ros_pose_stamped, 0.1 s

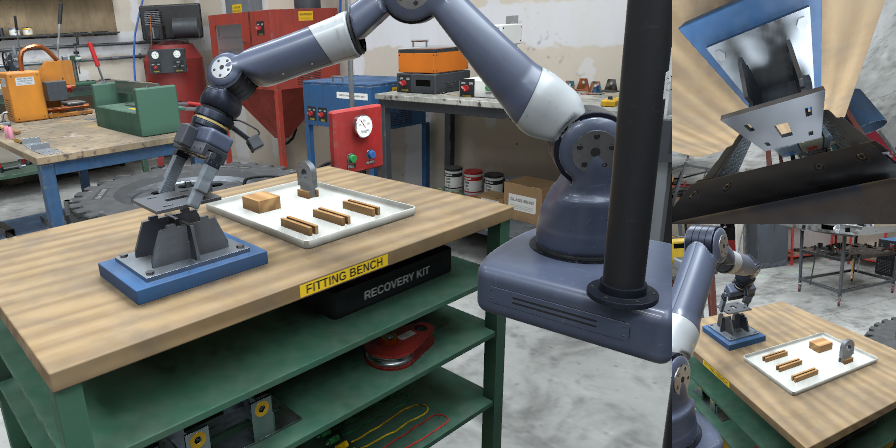R 580 429 137, 8 55 -83, -99 14 0, 104. Base. Camera -311 961 393, 67 -68 -31, -72 -69 -5
pose: {position: {x: 0.5798, y: 0.4288, z: 0.1369}, orientation: {x: -0.627, y: 0.722, z: 0.193, w: 0.220}}
gripper: {position: 0.1037}
base: {forward: 0.0000, left: 0.0000, turn_left: 0.000}

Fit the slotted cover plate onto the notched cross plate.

pose: {position: {x: 0.5773, y: 0.4331, z: 0.1280}, orientation: {x: -0.635, y: 0.715, z: 0.192, w: 0.221}}
gripper: {position: 0.0937}
base: {forward: 0.0000, left: -0.0001, turn_left: 0.000}
